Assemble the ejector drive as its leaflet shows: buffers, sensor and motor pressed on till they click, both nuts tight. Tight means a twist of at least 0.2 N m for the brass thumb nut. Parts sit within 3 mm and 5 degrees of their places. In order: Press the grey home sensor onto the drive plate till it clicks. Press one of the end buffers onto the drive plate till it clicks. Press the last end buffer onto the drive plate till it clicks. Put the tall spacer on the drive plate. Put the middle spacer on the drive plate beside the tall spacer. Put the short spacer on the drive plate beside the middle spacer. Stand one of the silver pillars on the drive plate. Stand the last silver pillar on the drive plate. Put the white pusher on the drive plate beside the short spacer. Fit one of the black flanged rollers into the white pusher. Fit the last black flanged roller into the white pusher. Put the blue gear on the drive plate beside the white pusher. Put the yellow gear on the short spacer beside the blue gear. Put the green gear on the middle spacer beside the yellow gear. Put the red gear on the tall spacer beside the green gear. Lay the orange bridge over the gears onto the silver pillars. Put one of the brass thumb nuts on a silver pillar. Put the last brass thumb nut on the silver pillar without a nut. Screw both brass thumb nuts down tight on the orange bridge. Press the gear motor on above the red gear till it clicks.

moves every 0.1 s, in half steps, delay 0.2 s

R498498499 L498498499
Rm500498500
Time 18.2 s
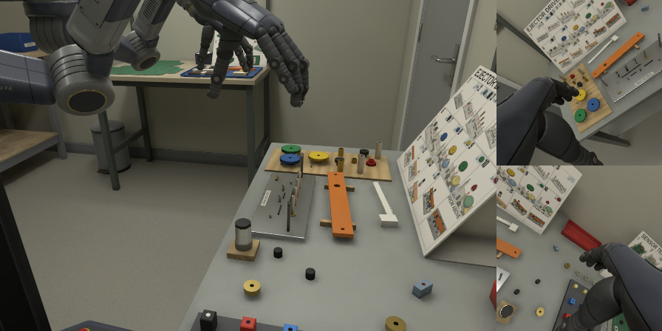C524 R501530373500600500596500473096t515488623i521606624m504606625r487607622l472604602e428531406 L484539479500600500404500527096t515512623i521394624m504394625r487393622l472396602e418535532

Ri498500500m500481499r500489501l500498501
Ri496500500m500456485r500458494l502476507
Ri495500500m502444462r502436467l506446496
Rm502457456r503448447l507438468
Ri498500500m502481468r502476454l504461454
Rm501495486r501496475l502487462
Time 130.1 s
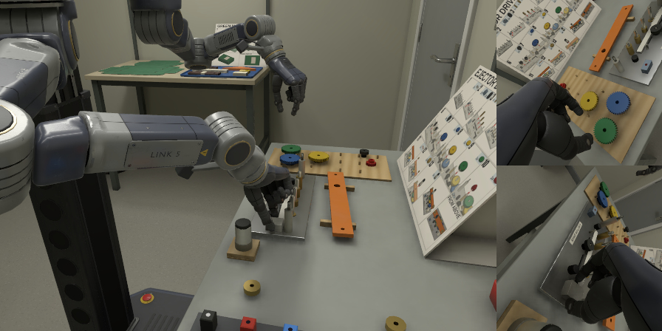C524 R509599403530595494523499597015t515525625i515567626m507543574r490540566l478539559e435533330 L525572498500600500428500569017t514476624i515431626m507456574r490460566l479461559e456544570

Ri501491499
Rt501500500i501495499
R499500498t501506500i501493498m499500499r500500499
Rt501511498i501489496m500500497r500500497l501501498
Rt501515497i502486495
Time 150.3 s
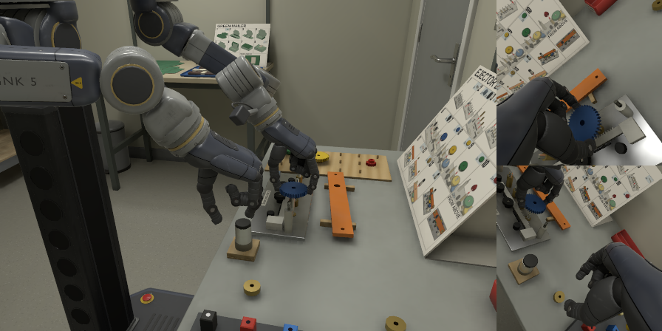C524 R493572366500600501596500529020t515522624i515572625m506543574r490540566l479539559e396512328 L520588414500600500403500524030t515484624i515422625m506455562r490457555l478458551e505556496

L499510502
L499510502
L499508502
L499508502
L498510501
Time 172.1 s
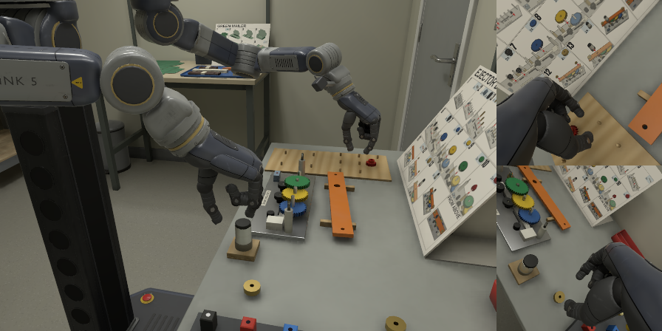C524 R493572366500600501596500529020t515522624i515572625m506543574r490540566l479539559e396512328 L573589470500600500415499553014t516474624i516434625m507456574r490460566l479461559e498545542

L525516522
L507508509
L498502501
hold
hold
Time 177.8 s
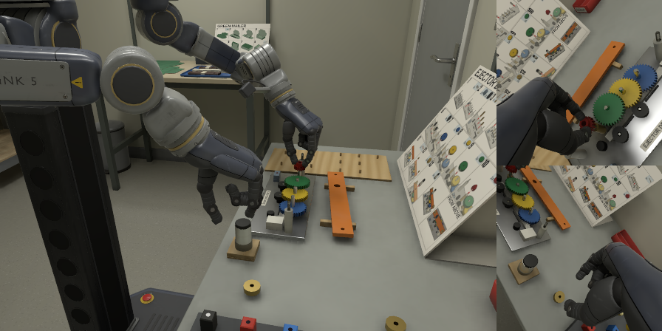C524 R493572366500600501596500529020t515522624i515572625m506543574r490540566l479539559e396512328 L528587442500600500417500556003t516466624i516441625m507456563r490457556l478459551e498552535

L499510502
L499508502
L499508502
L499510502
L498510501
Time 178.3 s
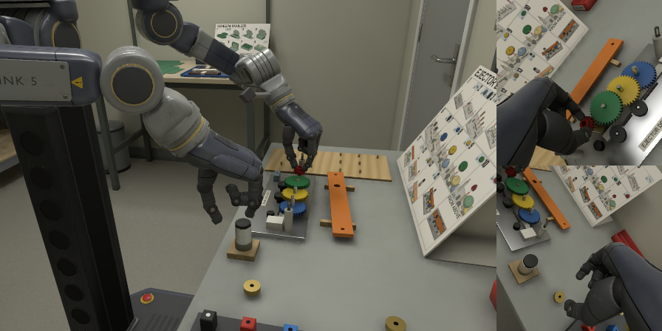C524 R493572366500600501596500529020t515522624i515572625m506543574r490540566l479539559e396512328 L528589442500600500417500556003t516466624i516441625m507456563r490457556l478459551e497554535

L498506501t500495498i501505498
L498504501t499500500i500500501
Lt500501500i500498500
L499502502t500502500i499497500
Lt501503500i500497500
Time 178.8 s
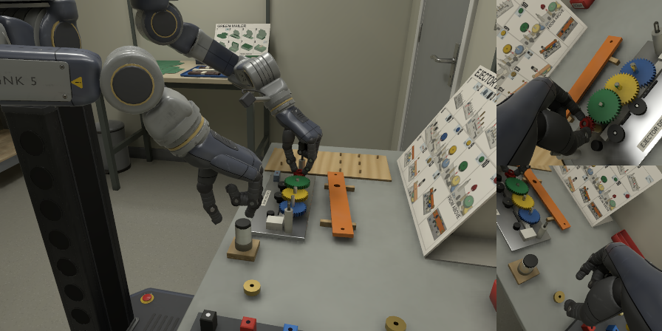C524 R493572366500600501596500529020t515522624i515572625m506543574r490540566l479539559e396512328 L528591442500600500417500556005t515468624i516440625m507456563r490457556l478459551e497555535

hold
Lt500502500i500498500
hold
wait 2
Li500499500m500500503r500500503l500500502
Li500498500m500501504r500501504l500501503
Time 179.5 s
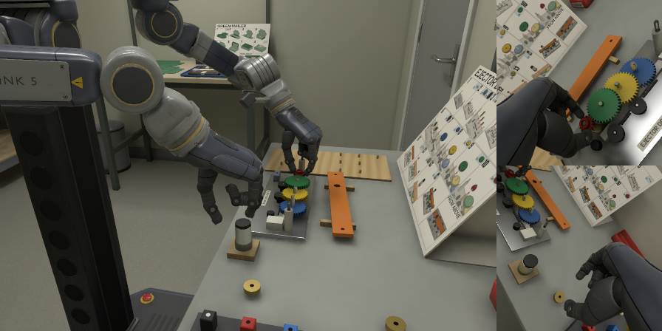C524 R493572366500600501596500529020t515522624i515572625m506543574r490540566l479539559e396512328 L528591442500600500417500556010t516471624i516437625m507456563r490457556l478459551e496555535

Lt499501500m500501508r500502507l501502506
L498488501l500501503
L498468501r500500504
L499452502m499499503r500500502l500500502e520476496
L499448502t500501501m499500502r500500502e522472496
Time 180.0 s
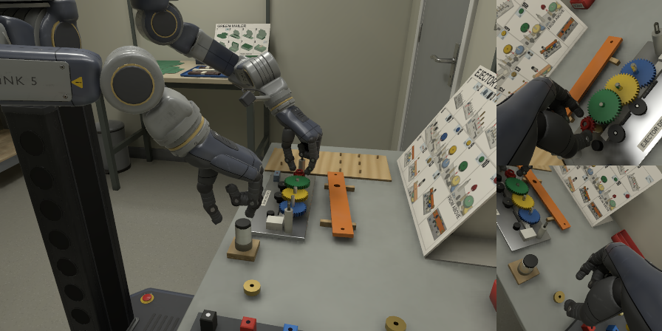C524 R493572366500600501596500529020t515522624i515572625m506543574r490540566l479539559e396512328 L527588442500600500417500556011t515472624i516434625m507457571r490459563l478460556e498554534

L499458502m500500502r500500502e515478496
L498480501m500500502r500500502l500500502
hold
hold
L499498502
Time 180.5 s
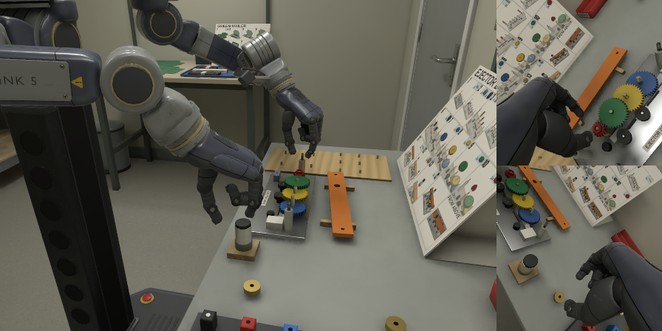C524 R493572366500600501596500529020t515522624i515572625m506543574r490540566l479539559e396512328 L527580442500600500417500556012t515473625i516434625m506457574r490459566l478460559e501549534

Lt500501500i499498501m500500501
Lt500509502i500488503m499499512
Lt500523502i503474503m498487534
Lt500533499i507467499m498456547l501501501
Lt500531496i506473496m499442538
Li506485496m502455517
Lm502475502
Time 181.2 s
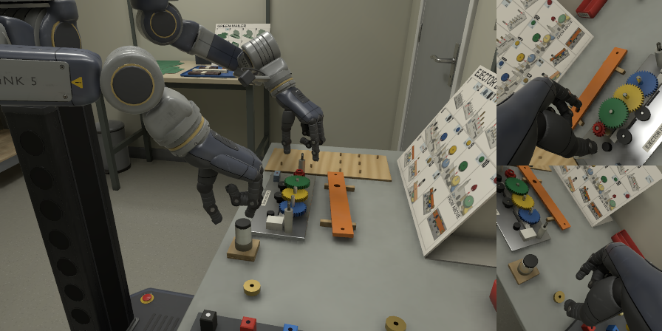C524 R493572366500600501596500529020t515522624i515572625m506543574r490540566l479539559e396512328 L527580442500600500417500556064t515498626i520405627m504433617r490459566l479461559e501549534

Lm502489500
hold
L505502496500496500500t500487502i500505500m500511500
L520508484500490500500t500482502i500509500m500512500
L537516469500478500500m500511499
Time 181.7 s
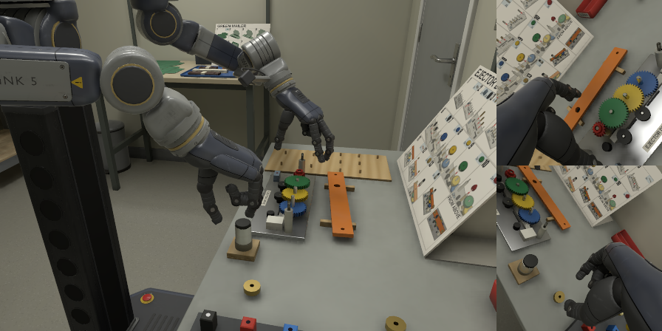C524 R493572366500600501596500529020t515522624i515572625m506543574r490540566l479539559e396512328 L528580442500600500416500555096t515510623i524400626m506396626r490459566l479461560e501549533

L551526454500462500500t500489500m500512500
L560532448500454500500t500489500i500506499m500512500e528500415
L560534448500454500500t500494499i500509499m500512500e523496414
L550534457499464498500t500496500i500510500m500505500e513502428
L528534475499480498500t500501500i500499500m500501500e502506458
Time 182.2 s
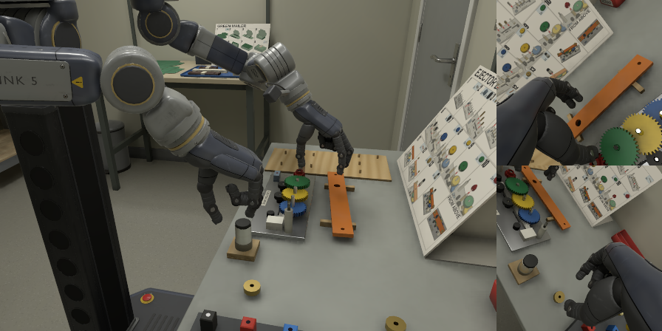C524 R493572366500600501596500529020t515522624i515572625m506543574r490540566l479539559e396512328 L541587431499600500404499528061t515490625i523411626m506415625r490459566l479461560e507550514

L512528492t500495500i500499500m500503500r500500499l500500499
Lt500499500i500503500m500502500r500501500l500499500
L499502502t500498500i500504500
Li500505500
Lt500497500i500500499m500502500
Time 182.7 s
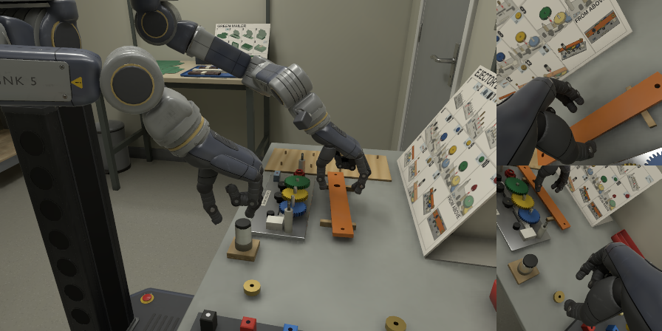C524 R493572366500600501596500529020t515522624i515572625m506543574r490540566l479539559e396512328 L547593426499600500401499516052t515486624i523418626m506421625r490460566l479461560e508551508

L498506501t500499500i500502500m501500500l500501500
L498522501499500498500m500499500
L498532501i500501500m500501500
L498530501t501495500i500502500m500504500r500499499l500500499
L499520502t500498500i500502500m500502500r500499500l501500500
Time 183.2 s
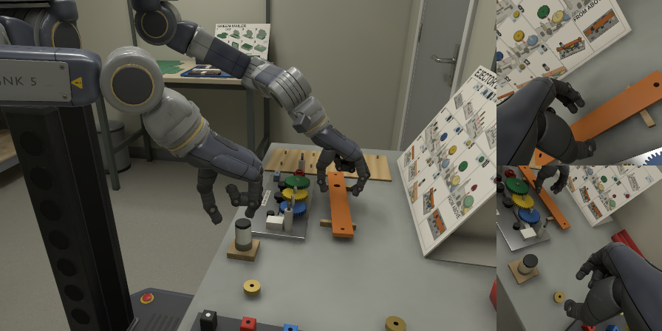C524 R493572366500600501596500529020t515522624i515572625m506543574r490540566l479539559e396512328 L546597425500600500401500516049t515485624i523420625m507421625r490460566l479461560e506553508

L499508502t500495500i500503500m500502500
Lt501488498i500507499m500505498r500500498l500499498
Lt500497500i500505500m500504500r500501500l500499500
L499500502t500497500i500504500m500504500l500500501
Li500500501m500500501r500500501l500501501
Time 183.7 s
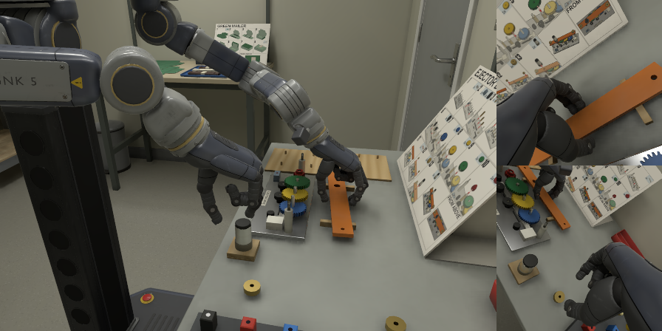C524 R493572366500600501596500529020t515522624i515572625m506543574r490540566l479539559e396512328 L547601425500600500401500516036t515477624i523426625m507426625r490460565l479460559e506554508

Lt501490498i500503499m500503499r500499498l500500499
Lt501483496i499507499m500507498r500500497l500500497
L499500502t501482495i499508498m499508497r500500497l501500497
Lt501481495i499510498m499510497r500500497l501499497
Lr500500497
Lr500500497l500500498
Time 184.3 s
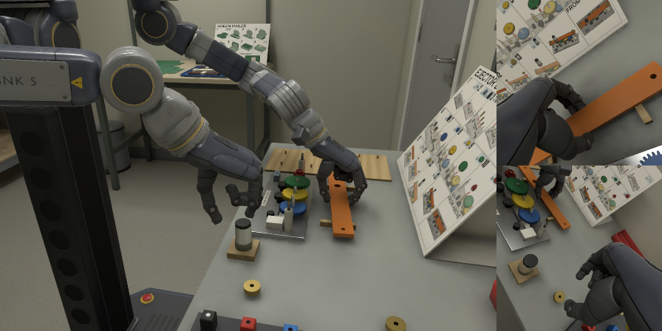C524 R493572366500600501596500529020t515522624i515572625m506543574r490540566l479539559e396512328 L546601425500600500401500516033t515475624i523427625m506427625r490460562l479461556e505554508

Lr500500497l500500498
hold
L499496502r500499497l500499498
L499482502
L496462501e511482501
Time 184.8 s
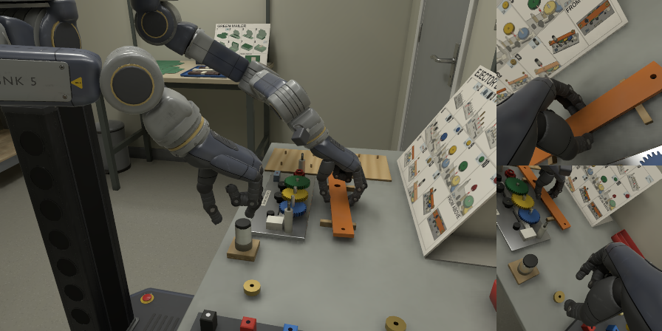C524 R493572366500600501596500529020t515522624i515572625m506543574r490540566l479539559e396512328 L546601426500600500401500516033t515475624i523427625m506427625r491460558l479460553e505554508

L484448502498502501500r499499499l500499498e514478504
L468440505500504500500
L446442507500506500500
L427450508500508500500r500498499
L424464509501508502500e500498506
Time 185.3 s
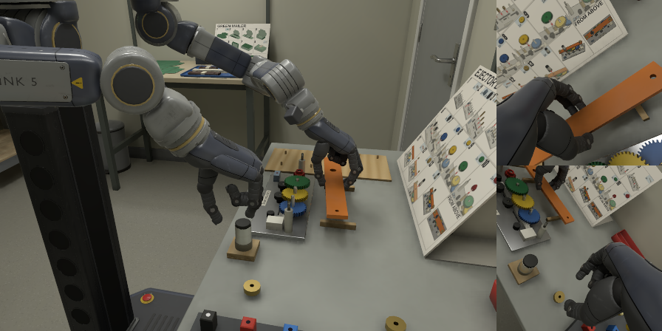C524 R493572366500600501596500529020t515522624i515572625m506543574r490540566l479539559e396512328 L540588426500600500402500518033t515475624i523427625m506427625r490459557l478458551e508550509

L430474510501506502500e501498502
L448488507501504502500e499504502
L466502504501504502500e498506499
L482504503
hold
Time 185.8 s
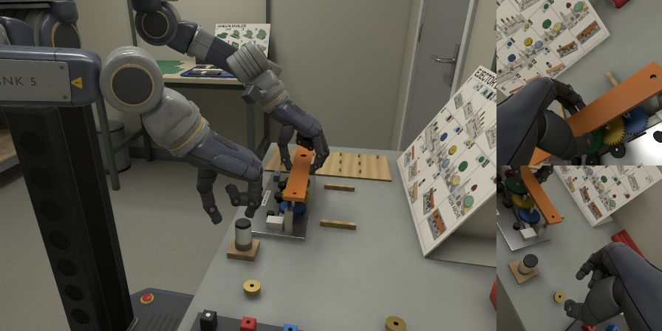C524 R493572366500600501596500529020t515522624i515572625m506543574r490540566l479539559e396512328 L524583428500600500403500524033t515475624i523427625m506427625r490457556l478458551e507551510

hold
hold
L499502502
L499504502498500501500
L499504502
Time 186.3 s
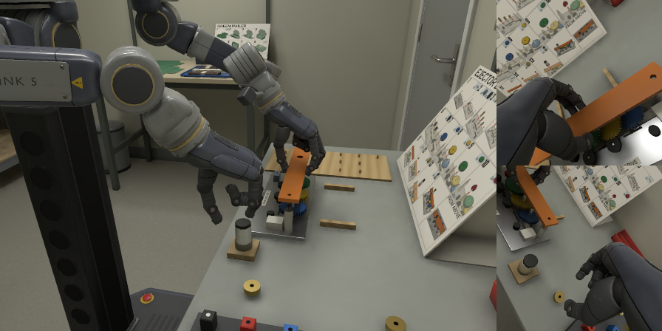C524 R493572366500600501596500529020t515522624i515572625m506543574r490540566l479539559e396512328 L523583428499600500403499524033t515475624i523427625m506427625r490457556l478458551e507552510

L499504502
L499506502
L499506502
L501506502
L501506502
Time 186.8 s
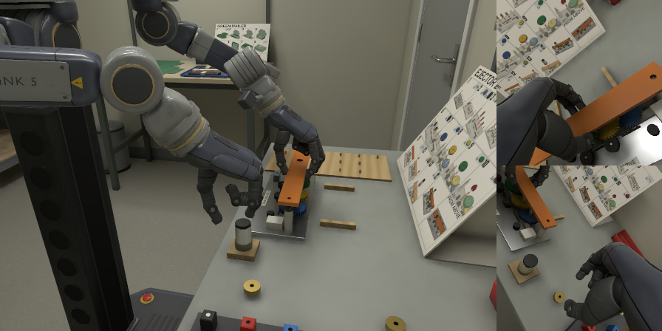C524 R493572366500600501596500529020t515522624i515572625m506543574r490540566l479539559e396512328 L523586428499600499403499524033t515475624i523427625m506427625r490457556l478458551e506553511

L499508502
L499510502
L499508502
L499504502
L499506502
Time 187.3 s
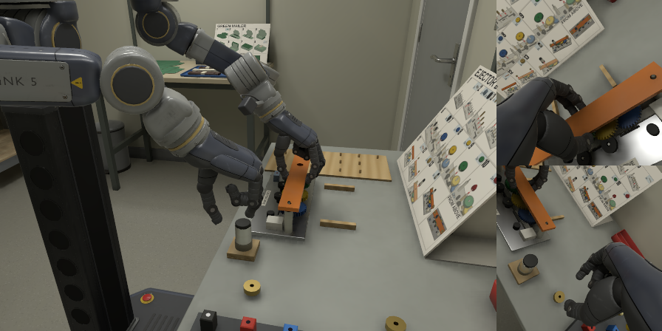C524 R493572366500600501596500529020t515522624i515572625m506543574r490540566l479539559e396512328 L523588428499600499403499524033t515475624i523427625m506427625r490457556l478458551e505554512

L499498502
hold
hold
hold
hold
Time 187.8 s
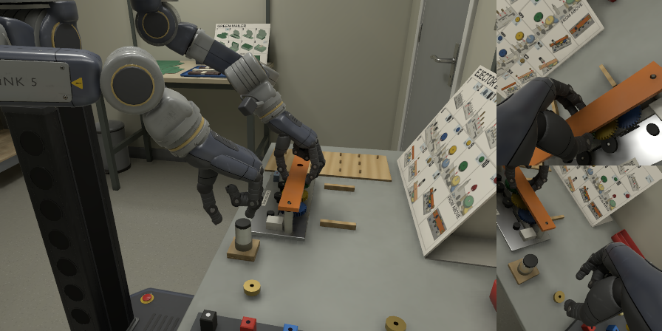C524 R493572366500600501596500529020t515522624i515572625m506543574r490540566l479539559e396512328 L523588428499600499403499524033t515475624i523427625m506427625r490457556l478458551e505554511

hold
hold
L499500502
L497502505
L497504505
L499504502
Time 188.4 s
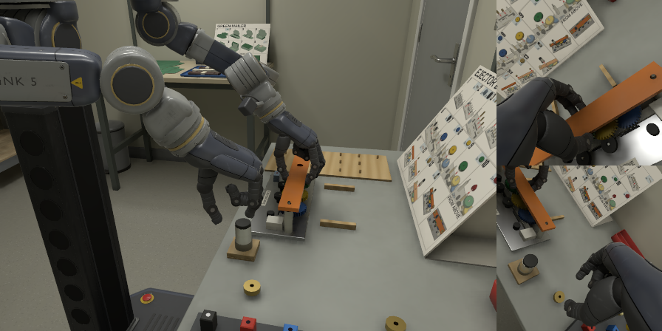C524 R493572366500600501596500529020t515522624i515572625m506543574r490540566l479539559e396512328 L523589428499600499403499524033t515475624i523427625m506427625r490457556l478458551e505554512

hold
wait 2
Rt500497500i500504501m500500503
Rt499487502i502513502m499502518
Rt499475501i505526501m498521541
Rt500470499i505528499m499553547
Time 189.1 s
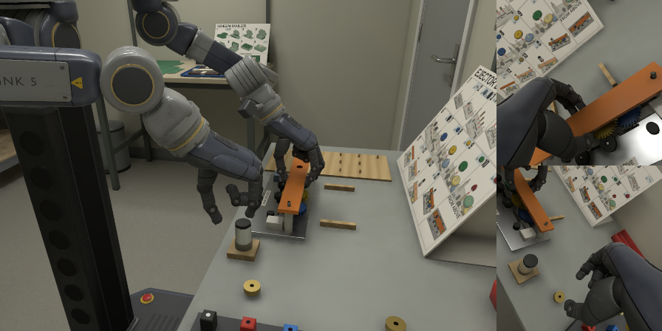C524 R493572366500600501596500529026t515519625i515576626m506543579r490540566l479539559e396512328 L523589428499600499403499524033t515475624i523427625m506427625r490457556l478458551e505555512

Rt501477497i506520497m500554532
Ri505510497m502541511
Ri503504499m502520500
hold
R501500502500502500500t500503501i501498500m500496500 L499500502t502485497i499507499m500508498
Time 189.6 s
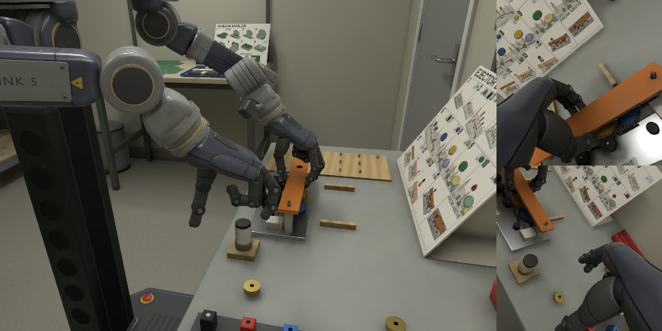C524 R493572366500600501596500529096t515488623i523602625m506599626r490540566l479539559e396512328 L523589428499600499403499524033t515475624i523427625m506427625r490457556l478458551e505555512

R511516495500516500500t500511502i500488501m500488500 Lt501494499i500503500m500503500
R521538486500532500500t500511501m500488500 Lt500501500i500499500m500499500
R524568483498544501500t499513500i500493499m500488500 Lt500502500i500498500m500498500
R521588486498546499500t499510500i500494499m500488500 Lt500503500i500497500m500497500
R510580493498530499500t500511500i500491500m500488500 L499498502t500504500i500496500m500496500
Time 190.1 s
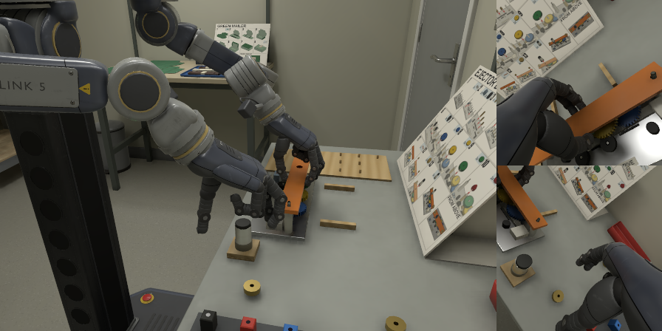C524 R497581363499600501600501507077t515500625i523592626m506592625r490540566l479539559e401516327 L523589428499600499403499524036t515477624i523426625m506426625r490457556l478458551e505555512

R502560499t500513500i500489500m500488500 L497496505i500498500m500498500
R499532502i500489500m500493500 L499484517t500504500r500501502l500501501
R497510503t500510500i500489500m500495500 L500470535499502498500t500503500r500502504l500501504
Rt500502500i500495500m500496500 L502466566499508498500r500503505l500501503
Rt500503500i500496500 L502468593500514500500t500502500m500499500r500501506l501501505e474492599
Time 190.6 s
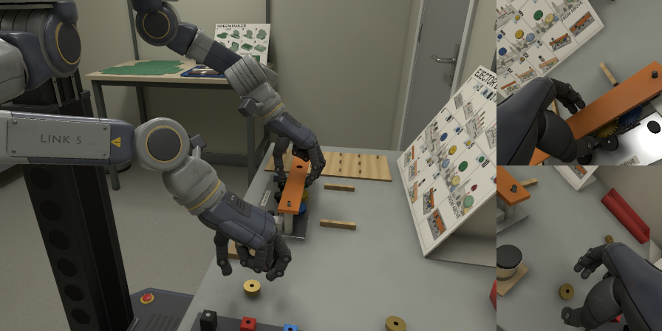C524 R498595362500600500600500494046t515516625i523577626m506576625r490540566l479539559e403528328 L524586432500600499403500524044t515482624i523423625m506423625r490458558l478459552e505554515

R499498504500502500500t500499500m500499500 L501472606500520500500i500499500l500500503e458488616
Rt500505499i500496499m500498499r500500499 L502476610500522500500r500500504l500500503e440488619
Rt500502500i500499500m500499500r500499500 L502478610500524500500l500500502e425488615
Rt500504500i500498500m500498500r500500499 L502478610500524500500r500500502e412486608
Rt500501500i500501500m500501500r500500501 L504478609500524500500e403482596
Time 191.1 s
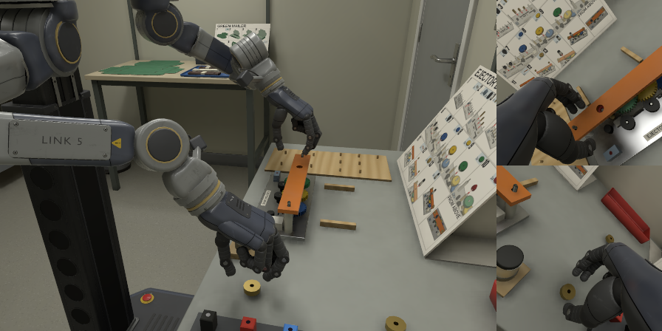C524 R498595362500600500600500493038t515519624i523572625m506573625r490540566l479539559e403529328 L525579457500600499408500540047t515484624i523422625m506422625r490460564l478460557e491552546

Rm500501500 L504478609500524500500r500500501l500500501e399478583
Rt500499500 L503478612500524500500
L503478612500524500500
L504480607500520500500l501501501
L504484601502516499500
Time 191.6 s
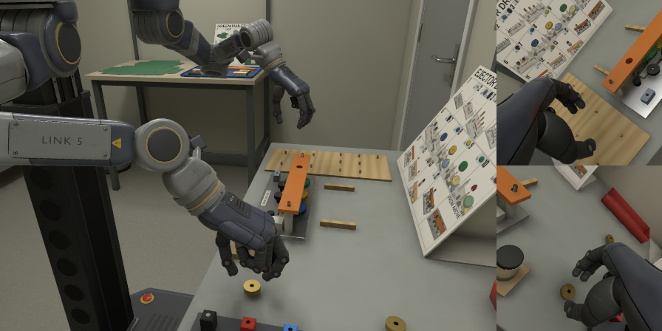C524 R498595362500600500600500493038t515521624i523573625m506573625r490540566l479539559e403529328 L526573490500600499421501562047t515484624i523422625m506422625r490460566l478460559e462547567

L501494577502512499500e451492512
L501506548e470500504
L500508521500502500500e486500502
L497502505500502500500e498500501
hold
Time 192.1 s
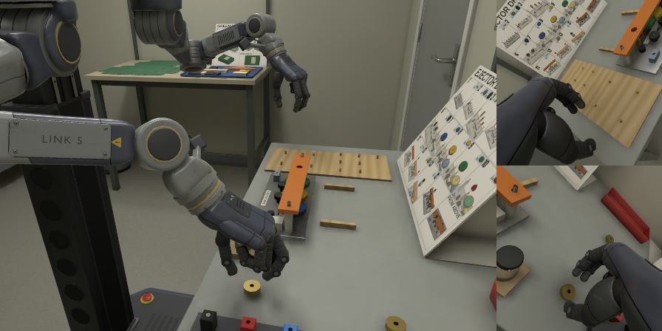C524 R498595362500600500600500493038t515520624i523573625m506573625r490540566l479539559e404529328 L527572507500600499427501568047t515484624i523422625m506422625r490460566l479461560e450546570

hold
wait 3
L498500499
hold
hold
hold
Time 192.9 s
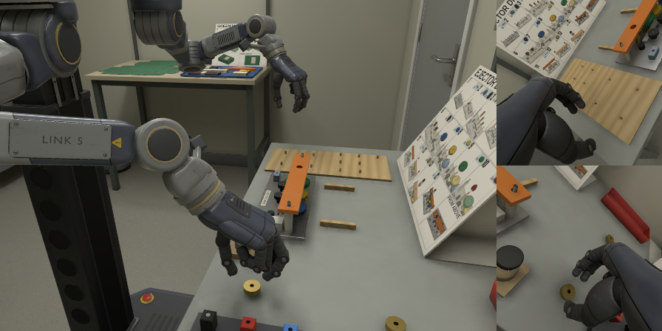C524 R498595362500600500600500493038t515520624i523573625m506573625r490540566l479539559e404529328 L526572507500600500428500569047t515484624i523422625m506422625r490460566l479461560e450546570

R499516498
R501532496t500503500i500497500m500497500
R499532496t500504500i500499500m500498500r500500499
R498524499t500503500i500497500m500497500
R498516501499500498500t500504500i500496500m500495500
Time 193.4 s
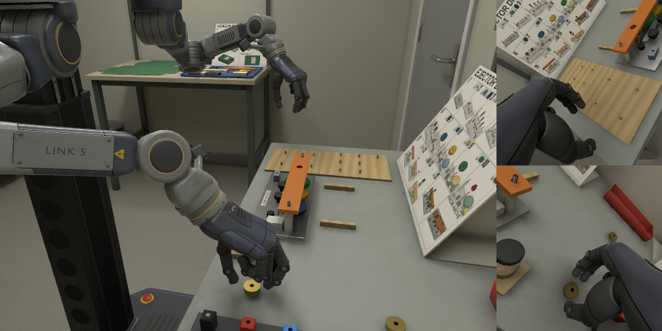C524 R499601361499600500600501493033t515523624i523571625m506571625r490540566l479539559e403532328 L527572507500600500428500569047t515484624i523422625m506422625r490460566l479461560e450546570

Rt500504500
Rt500504500i500495500m500495500
Rt500504500i500495500m500495500
Rt500504500m500495500
Rt500499500m500495500
